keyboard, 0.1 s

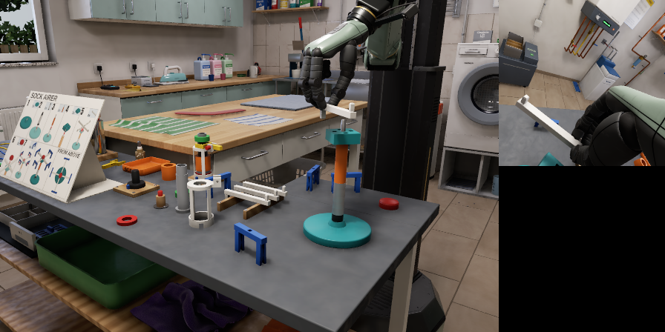R 157 104 816, -6 100 -4, -97 -7 -25, 6, tips 20 43 148, 30 69 149, 8 68 149, -14 51 68. Base. Camera 402, 0 28 96, 100 0 0

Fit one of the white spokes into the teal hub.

> d13 f2 s9 e2 x6
